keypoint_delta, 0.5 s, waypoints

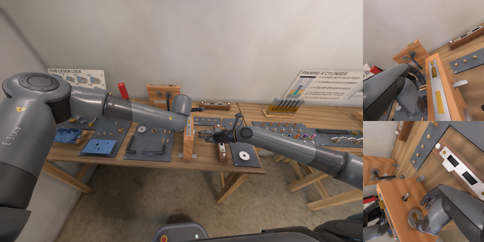R 105 493 397, -100 -2 5, 0 89 47, 38, tips 17 19 124, 26 74 124, 6 74 124, -13 40 66. L -10 469 468, 0 100 3, 26 3 -97, 15, tips 17 -25 112, 26 -70 116, 6 -44 81, -13 -40 66. Base. Camera 612, 0 71 70, 100 0 0

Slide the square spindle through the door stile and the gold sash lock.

R500500500500496498500504502t500500500i500500500m500500500r500500500 L500500500521503422479498578t500539509i503464507m500438543r500500499 B500500500
